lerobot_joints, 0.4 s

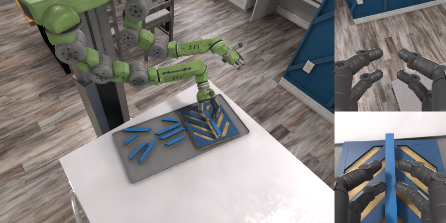R joints -50 33 23 39 101 103 -44, 604 139 84, 64 -36 -68, -49 -87 0, 22, tips 18 -19 147, 18 19 147, -18 14 145, -18 -14 145. L joints 29 -20 71 57 138 76 -84, 537 547 124, 43 61 -67, 82 -58 0, 21, tips 18 19 146, 18 -19 147, -18 -19 147, -18 19 147. Torso joints 803. Base. Camera 893 -578 1108, -38 47 -80, 77 63 1
{"right_j1.pos": -49.7, "right_j2.pos": 32.6, "right_j3.pos": 23.4, "right_j4.pos": 39.4, "right_j5.pos": 101.5, "right_j6.pos": 103.2, "right_j7.pos": -43.8, "right_grip.pos": 17, "right_thumb_x.pos": 18.4, "right_thumb_y.pos": -18.9, "right_thumb_z.pos": 146.7, "right_index_x.pos": 18.4, "right_index_y.pos": 18.6, "right_index_z.pos": 146.7, "right_middle_x.pos": -18.4, "right_middle_y.pos": 13.8, "right_middle_z.pos": 145.3, "right_ring_x.pos": -18.4, "right_ring_y.pos": -13.6, "right_ring_z.pos": 145.4, "left_j1.pos": 29.4, "left_j2.pos": -19.8, "left_j3.pos": 70.9, "left_j4.pos": 57.0, "left_j5.pos": 138.1, "left_j6.pos": 75.9, "left_j7.pos": -84.3, "left_grip.pos": 17, "left_thumb_x.pos": 18.4, "left_thumb_y.pos": 18.6, "left_thumb_z.pos": 146.3, "left_index_x.pos": 18.4, "left_index_y.pos": -18.6, "left_index_z.pos": 146.8, "left_middle_x.pos": -18.4, "left_middle_y.pos": -18.6, "left_middle_z.pos": 146.8, "left_ring_x.pos": -18.4, "left_ring_y.pos": 18.6, "left_ring_z.pos": 146.6, "t1.pos": 803.4, "forward.pos": 0.0, "left.pos": 0.0, "turn_left.pos": 0.0}

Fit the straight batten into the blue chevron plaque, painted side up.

{"right_j1.pos": -49.2, "right_j2.pos": 32.9, "right_j3.pos": 23.1, "right_j4.pos": 39.2, "right_j5.pos": 103.2, "right_j6.pos": 103.0, "right_j7.pos": -43.9, "right_grip.pos": 18, "right_thumb_x.pos": 18.4, "right_thumb_y.pos": -19.1, "right_thumb_z.pos": 147.0, "right_index_x.pos": 18.4, "right_index_y.pos": 18.9, "right_index_z.pos": 146.8, "right_middle_x.pos": -18.4, "right_middle_y.pos": -2.8, "right_middle_z.pos": 137.7, "right_ring_x.pos": -18.4, "right_ring_y.pos": 3.0, "right_ring_z.pos": 137.7, "left_j1.pos": 29.4, "left_j2.pos": -19.8, "left_j3.pos": 70.8, "left_j4.pos": 56.9, "left_j5.pos": 138.1, "left_j6.pos": 75.9, "left_j7.pos": -84.3, "left_grip.pos": 17, "left_thumb_x.pos": 18.4, "left_thumb_y.pos": 18.7, "left_thumb_z.pos": 146.3, "left_index_x.pos": 18.4, "left_index_y.pos": -18.5, "left_index_z.pos": 146.9, "left_middle_x.pos": -18.4, "left_middle_y.pos": -18.6, "left_middle_z.pos": 146.9, "left_ring_x.pos": -18.4, "left_ring_y.pos": 18.5, "left_ring_z.pos": 146.7, "t1.pos": 803.4, "forward.pos": 0.0, "left.pos": 0.0, "turn_left.pos": 0.0}
